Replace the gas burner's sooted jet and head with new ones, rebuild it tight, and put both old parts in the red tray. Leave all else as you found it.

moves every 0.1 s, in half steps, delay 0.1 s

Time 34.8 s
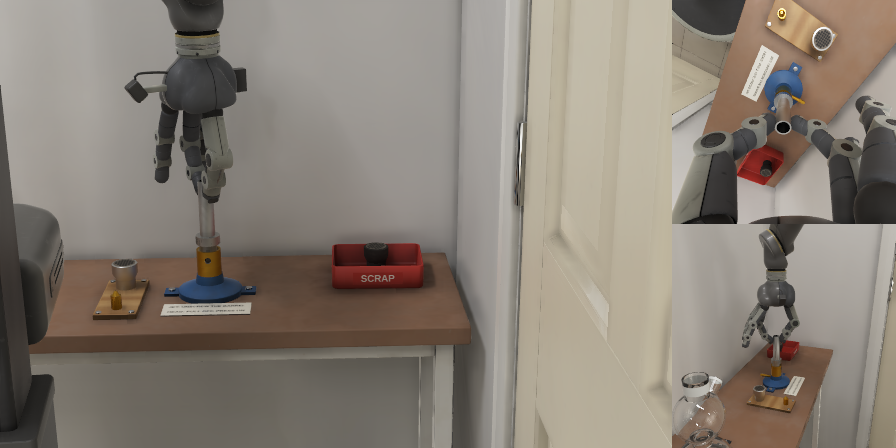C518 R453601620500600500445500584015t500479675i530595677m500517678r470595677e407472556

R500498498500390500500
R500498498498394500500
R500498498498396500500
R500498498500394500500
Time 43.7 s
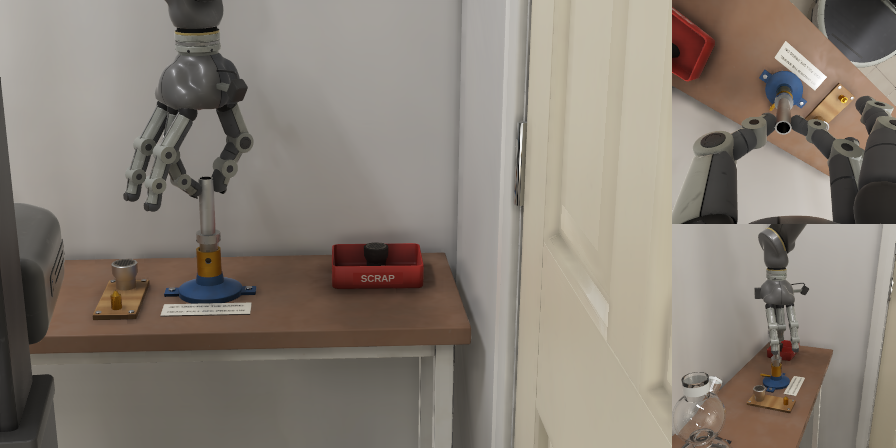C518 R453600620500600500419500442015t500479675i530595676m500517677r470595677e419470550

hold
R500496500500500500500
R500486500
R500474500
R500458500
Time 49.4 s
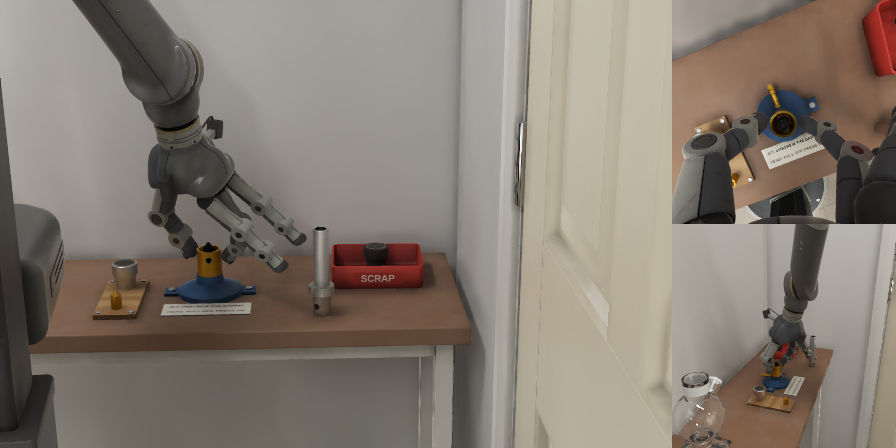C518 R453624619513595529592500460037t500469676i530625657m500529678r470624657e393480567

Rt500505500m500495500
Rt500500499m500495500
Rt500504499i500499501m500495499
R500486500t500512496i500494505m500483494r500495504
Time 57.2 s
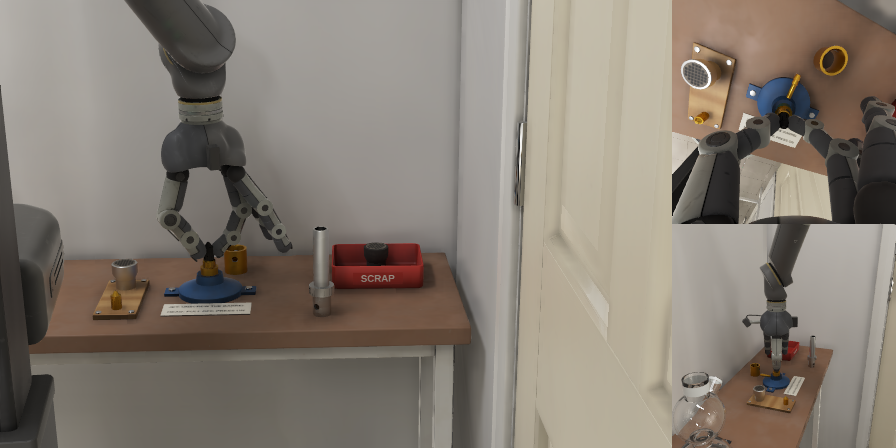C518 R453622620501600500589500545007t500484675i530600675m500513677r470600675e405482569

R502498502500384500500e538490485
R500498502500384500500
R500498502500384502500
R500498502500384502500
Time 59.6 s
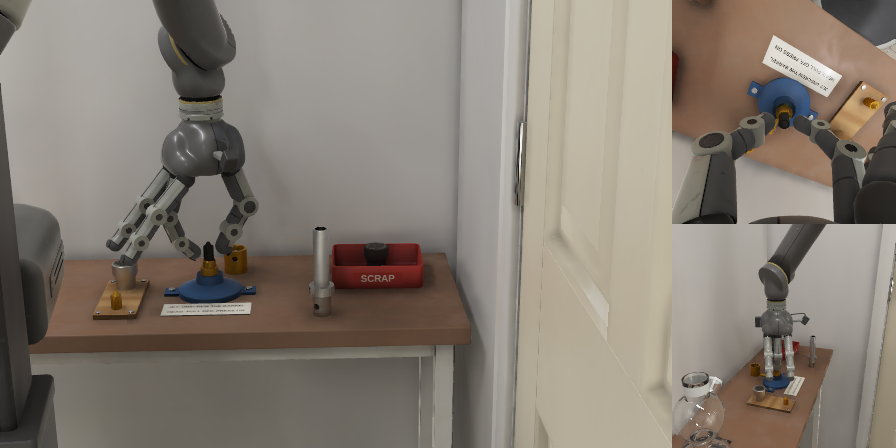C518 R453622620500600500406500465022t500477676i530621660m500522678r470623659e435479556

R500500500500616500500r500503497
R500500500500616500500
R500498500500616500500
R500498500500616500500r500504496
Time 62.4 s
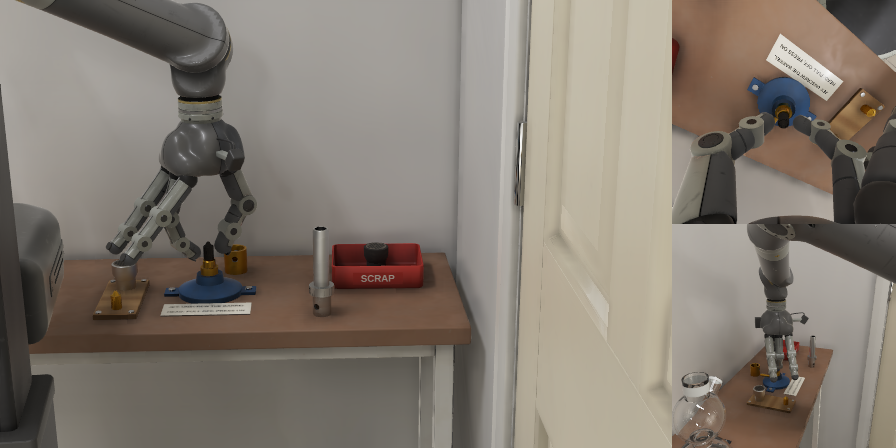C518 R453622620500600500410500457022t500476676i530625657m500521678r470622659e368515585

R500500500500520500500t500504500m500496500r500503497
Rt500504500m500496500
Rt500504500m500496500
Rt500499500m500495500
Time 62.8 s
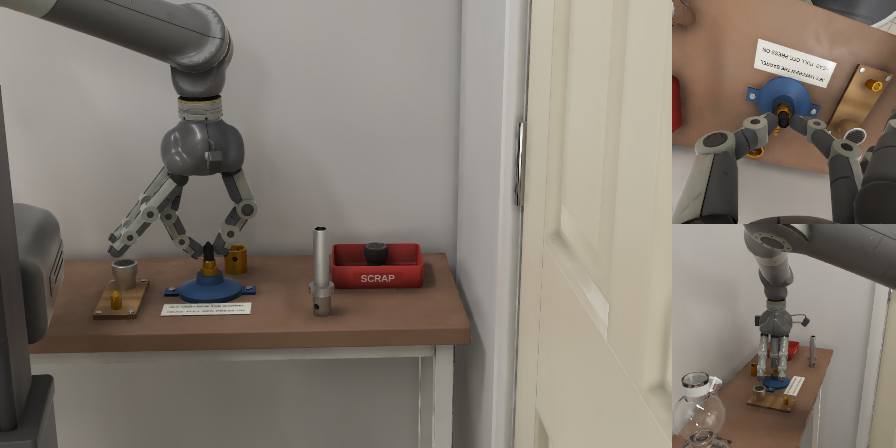C518 R453622620500600500403500477012t500481676i530625657m500516678r470621660e367518586

R500500498500490500500t500505498i500499501m500492497r500503497
R500500498500468500500t500512495i500495504m500481491r500499500
R502500498500442500500t500519492i500491507m500473486r500496504
R502500498500414500500i500492507r500494505
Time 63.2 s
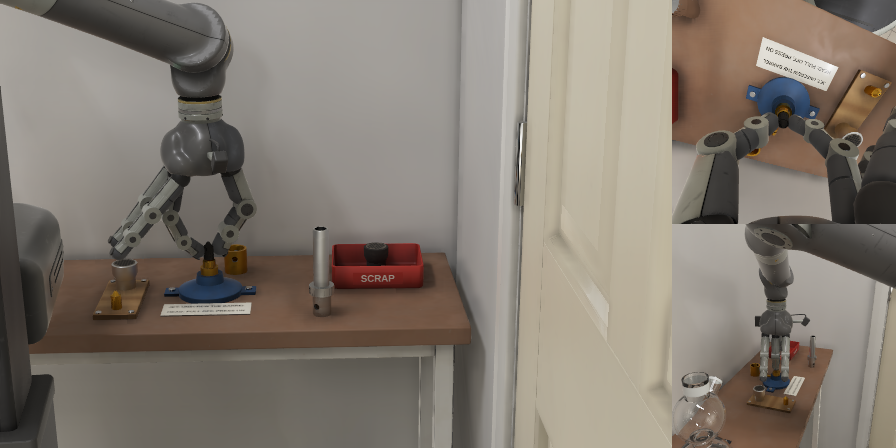C518 R453622620500600500406500466009t500482675i530624658m500514678r470619662e368516586

R502498498500394500500t500518492i500492506m500473486r500494504
R502498498500386500500i500492506r500494504
R502500498500384500500i500492506r500495504
R502498498500384498500i500492505r500493504
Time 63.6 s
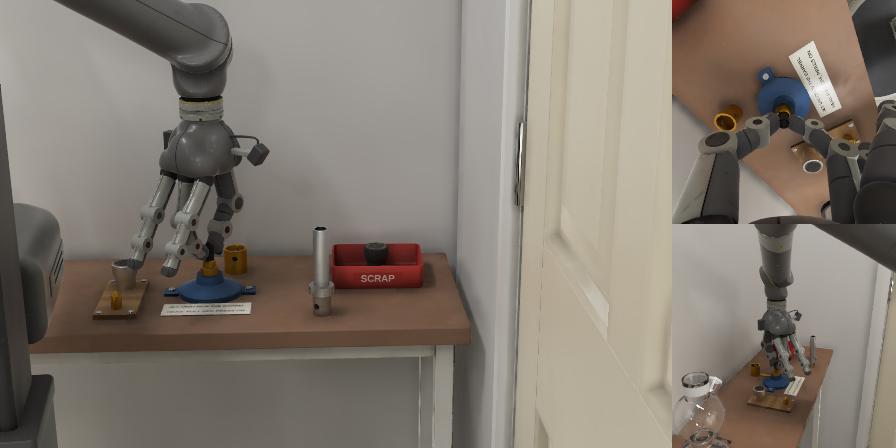C518 R453622620499600500455500411007t500483675i530613666m500514677r470611668e375505583

R502498500500386498500i500493504r500493504
R504498501500384500500i500497502r500495503
R504498501500384500500i500495502r500495503
R504500501500384500500
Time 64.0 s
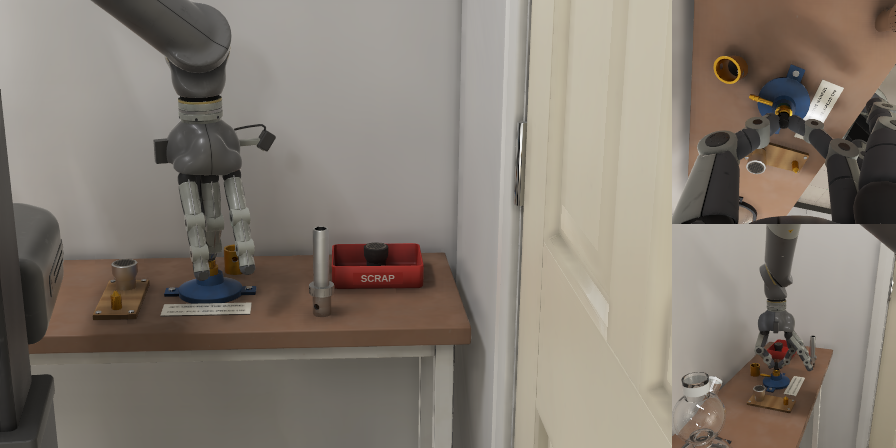C518 R453622620500600500542500409007t500483675i530605672m500514677r470604672e386494578

R504498501500384500500
R504498503500384500500i500495502
R502500502500384500500i500494503m500473487
R502498502500384500500
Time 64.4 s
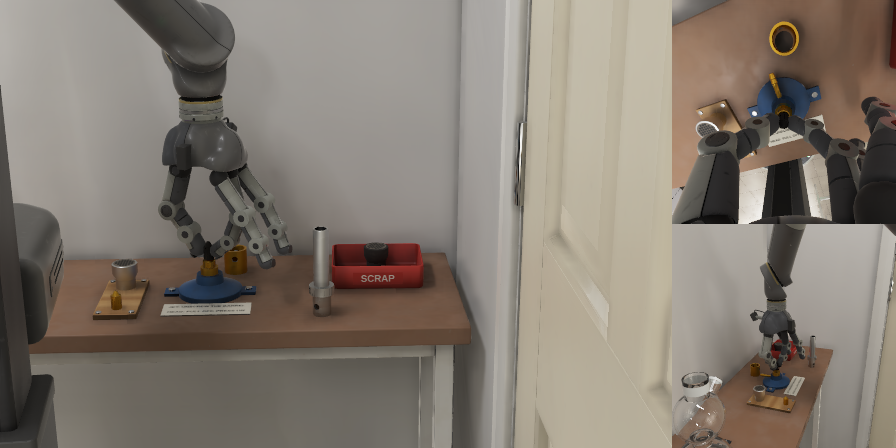C518 R453622620500600500597500475007t500483675i530600674m500514677r470601674e397486573

R502498502500384502500
R502500502500384502500
R500500502500384500500
R500498502500384500500
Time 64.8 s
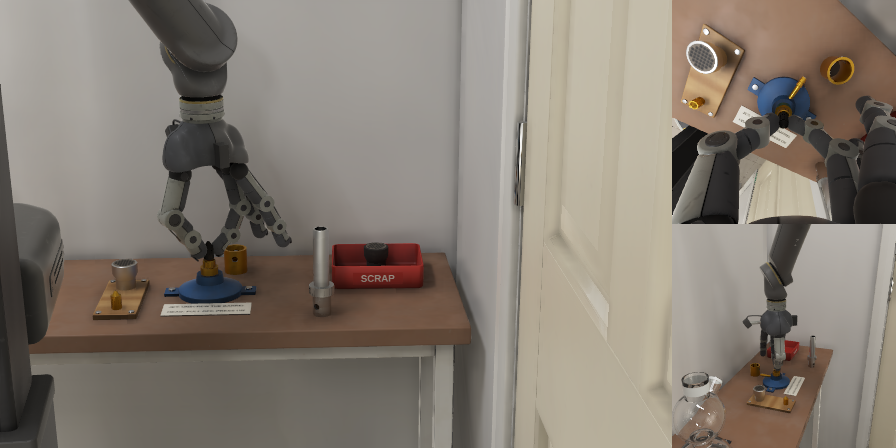C518 R453622620500600500580500560007t500483675i530595676m500513677r470601674e408482569

R500500502500386502500
R500500502500384502500
R498498502500384500500e536494485
R498500502500384500500
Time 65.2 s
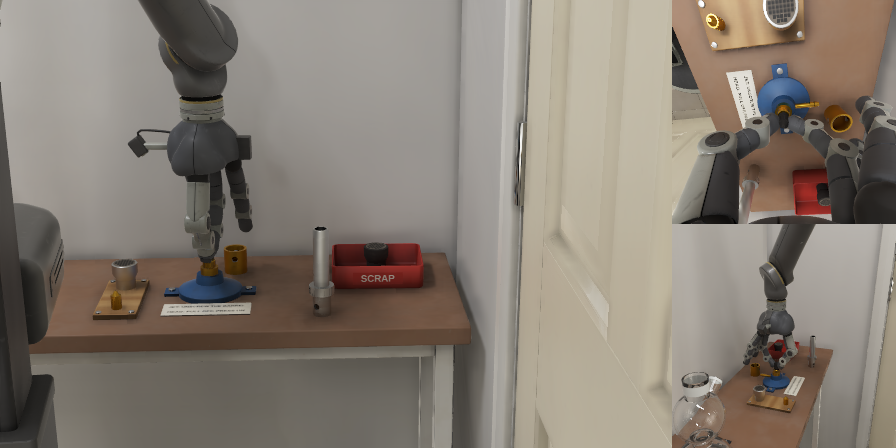C518 R453622620500600500503500600007t500483675i530595676m500513677r470601674e417479564

R498500500500384500500
R498500500498384502500
R498500500498384500500
R498500498500384500500
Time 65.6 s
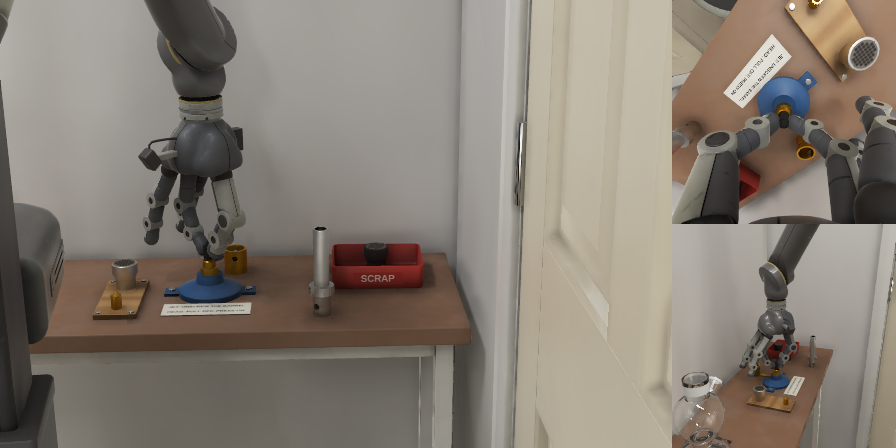C518 R453622620500600500424500565007t500483675i530595676m500514677r470601674e426479561

R500498498500386500500
R500500498500386500500
R500500498500394500500t500511496m500483493
R500498498498418500500t500502499m500497499e520504492
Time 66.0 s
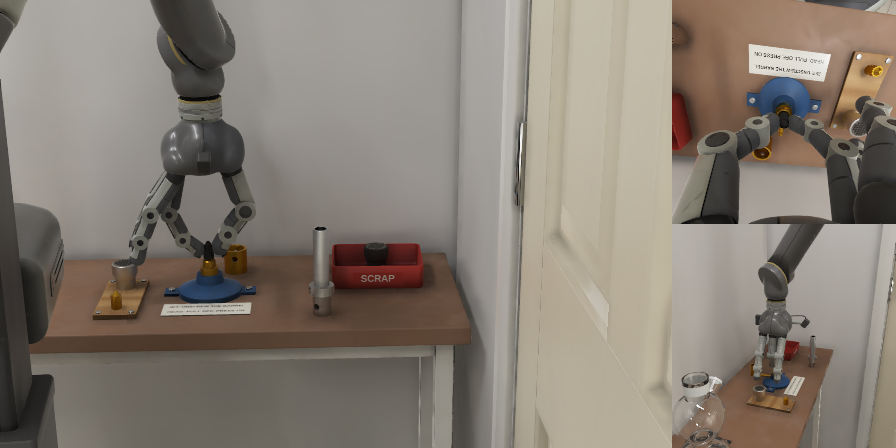C518 R453622620500600501402500482007t500483675i530595676m500514677r470601674e434479557

R500500498498448500500t500499500m500501500
R500500500500478500500t500497500m500502500
Rt500496500m500503500
Rt500495500i500505497m500505500r500504497
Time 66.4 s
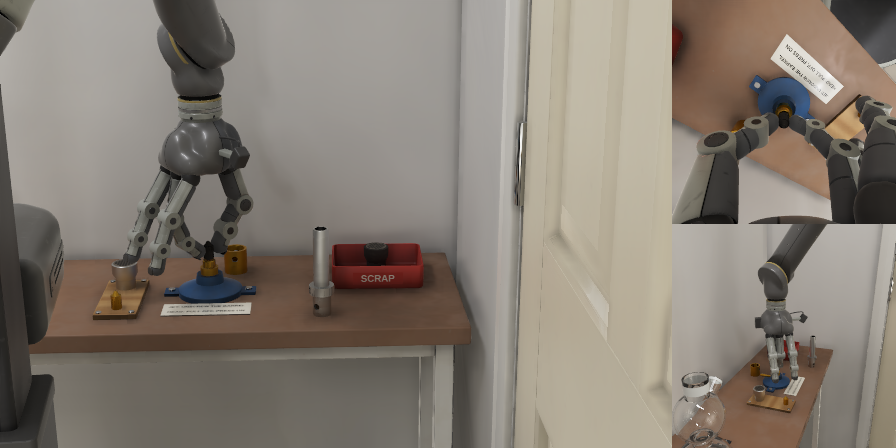C518 R453622620500600500419500442012t500481676i530595676m500516678r470601674e437479555

Ri500517491m500506500r500513491
Ri500520489m500504500r500515490
R500500498500508500500i500519488r500516489
R500500500500528500500t500499500i500513491r500512491
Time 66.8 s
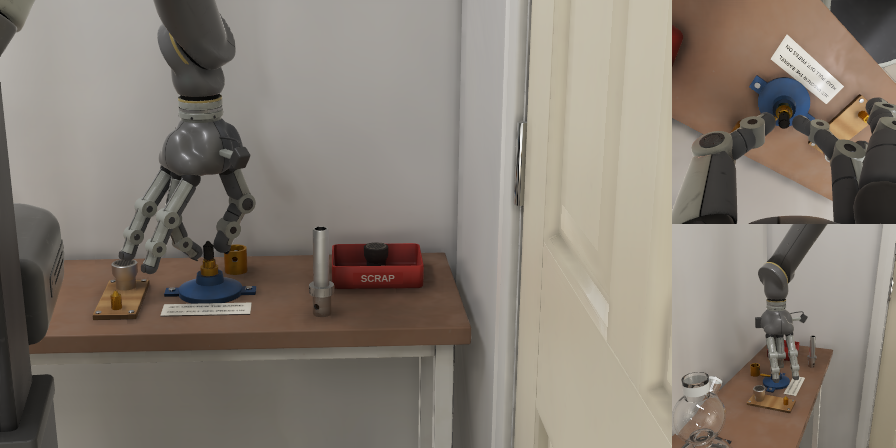C518 R453622620500600500418500442022t500477676i530609669m500522678r470610668e437479555

R500500500500556500500i500508493r500509493
R500500502500588500500i500507494r500506495
R500500502500608500500i500504496
R500500502500614500500
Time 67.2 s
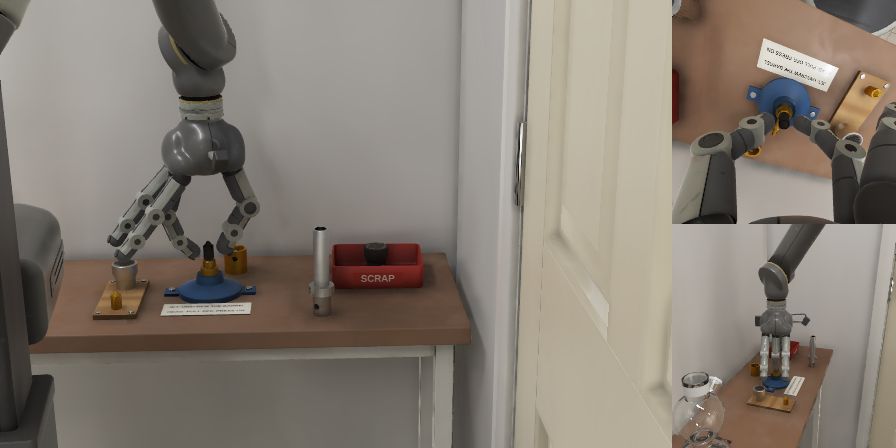C518 R453622620500600500402500481023t500476676i530620661m500522678r470623658e434479557

R500498500500616500500i500504496
R500498500500616500500i500503497
R500500500500616500500e456500517
R500500500500616500500
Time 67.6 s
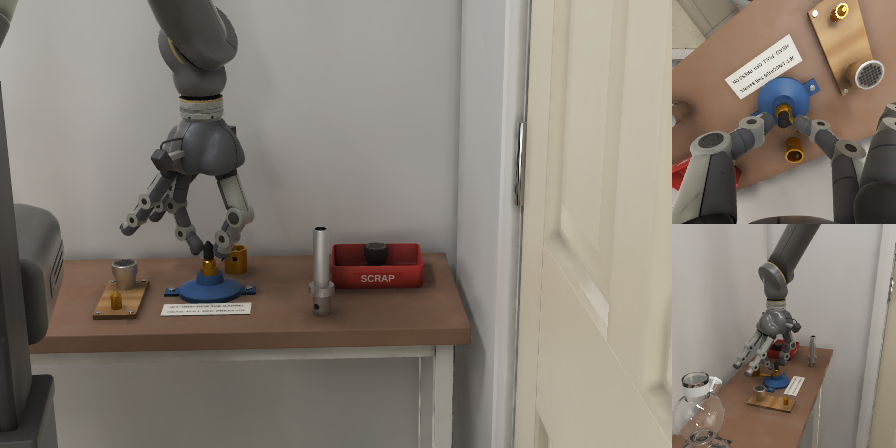C518 R453622620500600500423500564023t500476676i530621660m500522678r470624657e426479560

R500500500500614500500i500503497
R502500498500614500500
R500500500500616500500
R500500500498616500500i500503497
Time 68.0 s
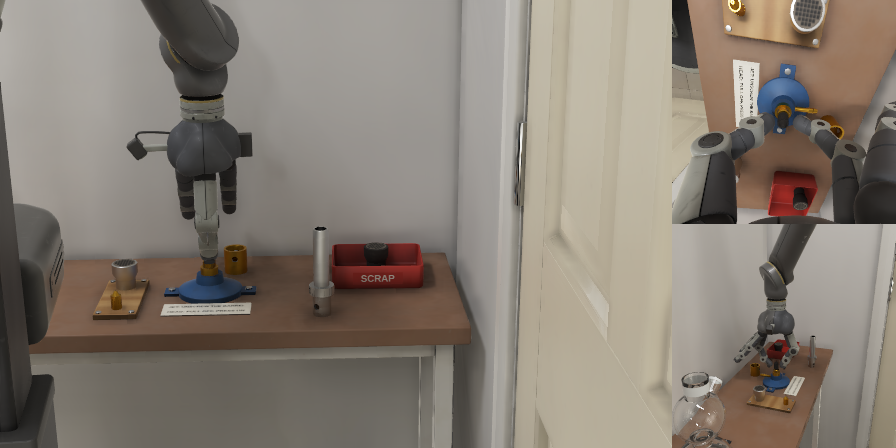C518 R453622620500600500502500600023t500476676i530619662m500522678r470624657e417479564

R500500500498616500500
R500500500500616498500i500503497
R500500498500614498500i500507494
R500500498500614500500i500507494
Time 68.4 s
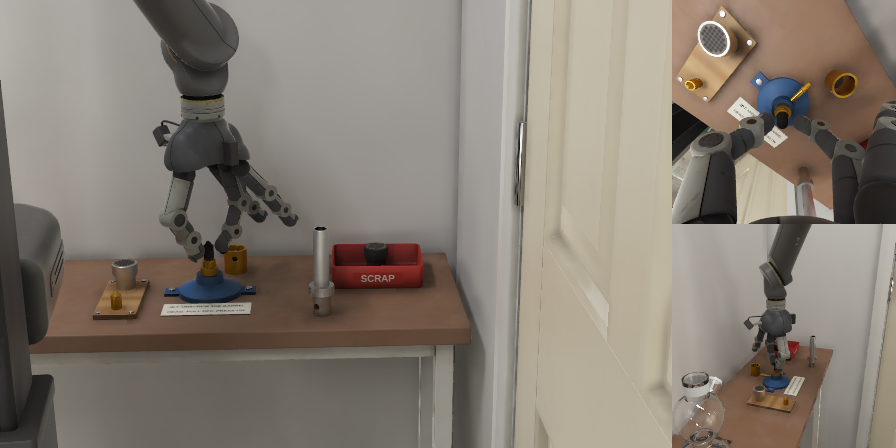C518 R453622620500600500580500561023t500476676i530618663m500522678r470624657e408482569

R500500500500616500500
R500500500500616500500e447526522
R498500500500616500500
R498500500500614498500
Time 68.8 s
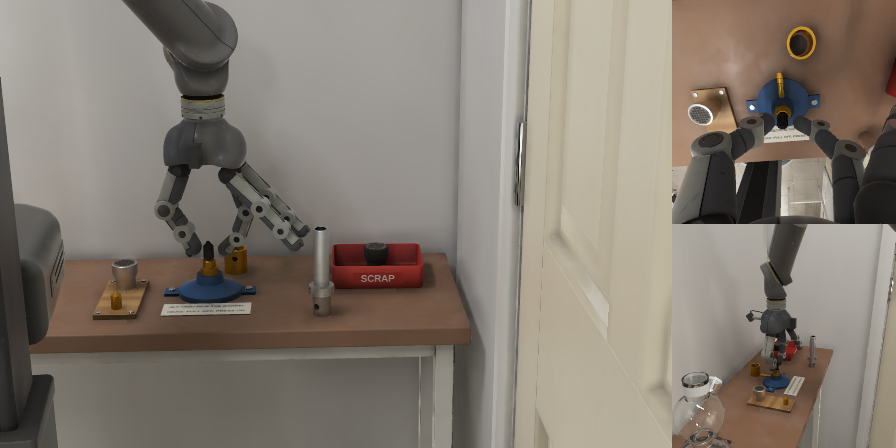C518 R453622620500600500597500476023t500476676i530624657m500522678r470624657e397486573

R500500498500614498500
R500502498500616500500
R498502500500616500500
R498500500500614500500
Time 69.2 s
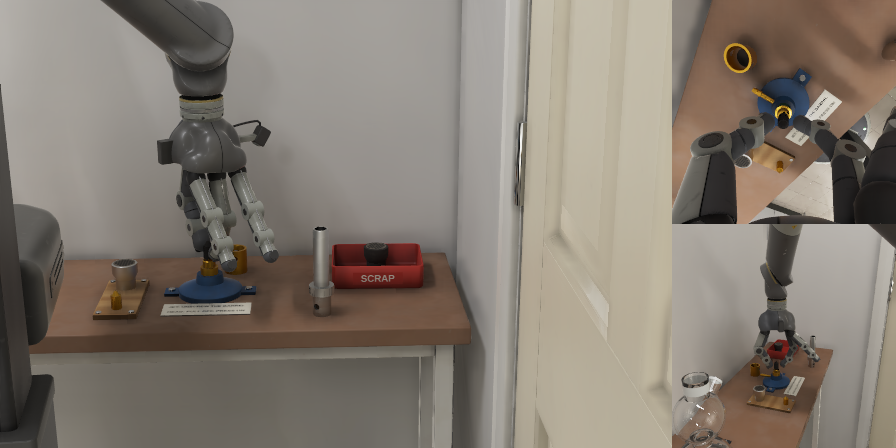C518 R453622620500600500542500409023t500476676i530625657m500522678r470624657e386494578

R498500500500616500500
R500502500500616500500
R500502502500614500500
R500500500500612500500
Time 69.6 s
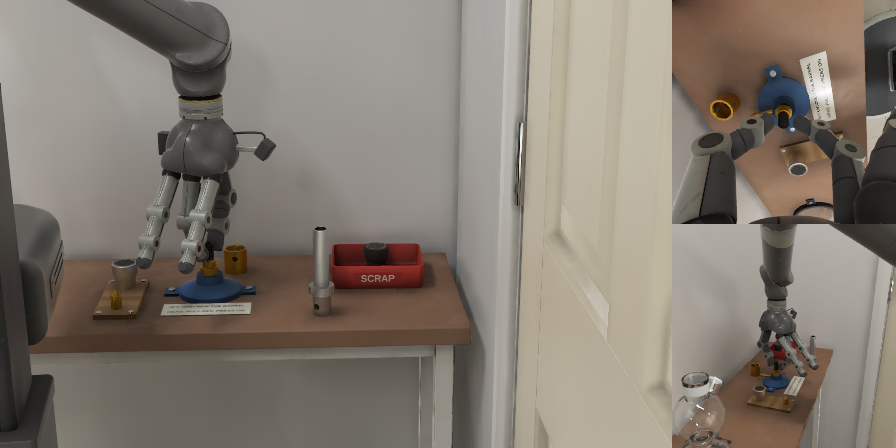C518 R453622620500600500456500410023t500476676i530625657m500522678r470624657e375505582

R500500500500602500500t500505500m500495500
R500500500500580500500
R500500500500554500500m500495500
R500500500500526500500t500505500m500495500
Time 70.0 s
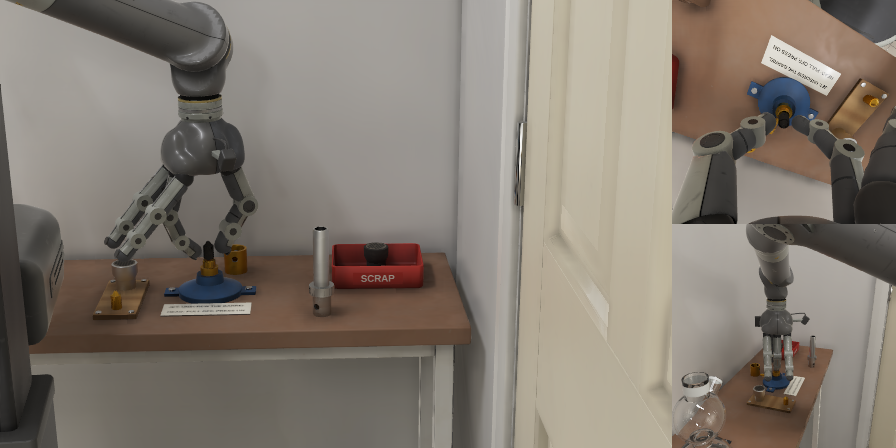C518 R453622620500600500406500466017t500479676i530625657m500519678r470624657e367516585

Rt500504500m500495500
Rt500499500m500495500
Rt500502499m500497498
R500502498500492500500t500509497i500497502m500486494r500496504
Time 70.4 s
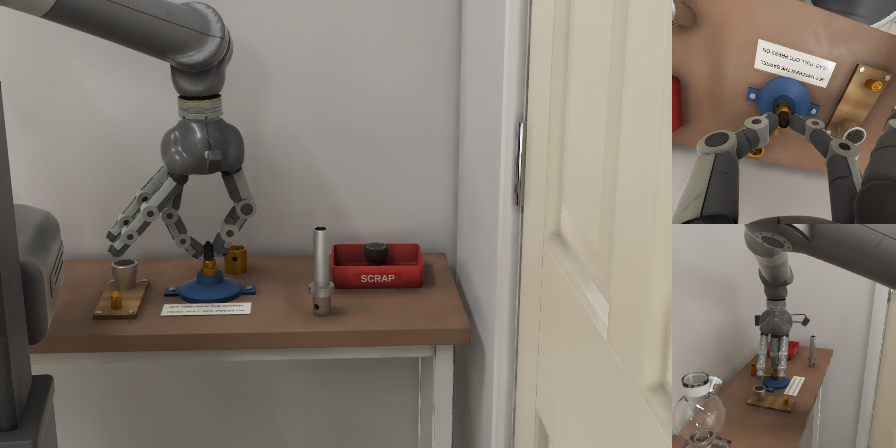C518 R453622620500600500403500477011t500481676i530625657m500515679r470624657e366518586

R502502498500472500500t500517493i500494505m500477488r500493506
R502500498500448500500t500519492i500492506m500473486r500493506
R502500498500420500500i500492506m500473486r500492506
R500498498500398500500i500492506m500472486r500492506
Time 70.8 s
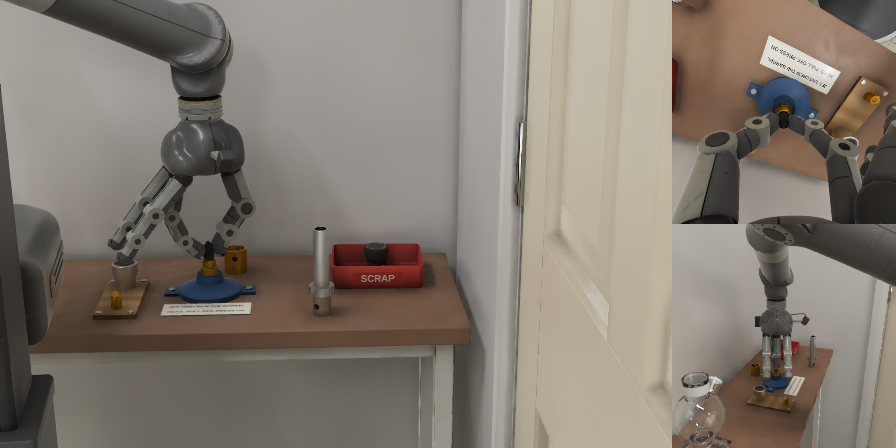C518 R453622620500600500410500457008t500483675i530619661m500514677r470619662e368514585

R502498498500388500500i500492505r500492506
R502500498500384500500i500492505r500492505
R502498498500382500500i500492505r500492505
R502498500500384500500i500492505r500493504
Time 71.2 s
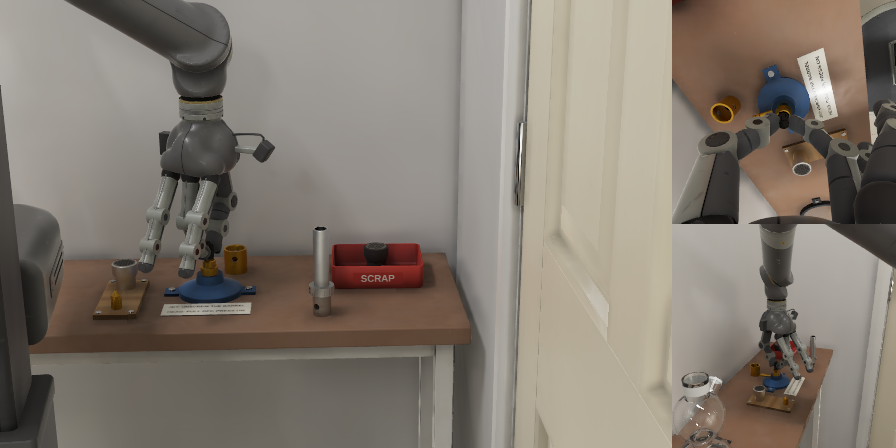C518 R453622620500600500471500404007t500483675i530609668m500514677r470610669e377502582

R502498500500384498500i500492505r500493504
R502498500500384498500i500492504r500494503
R504500501500384500500i500492504r500495503
R504500503500384502500r500496502
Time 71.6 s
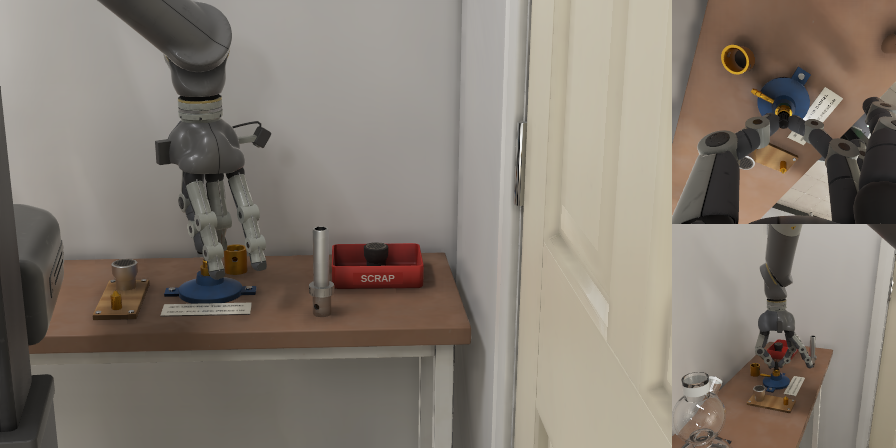C518 R453622620500600500557500418007t500483675i530601674m500514677r470601673e388492577

R504498503500384500500
R502498502500386500500
R502500502500384500500
R502500502500384502500r500498500
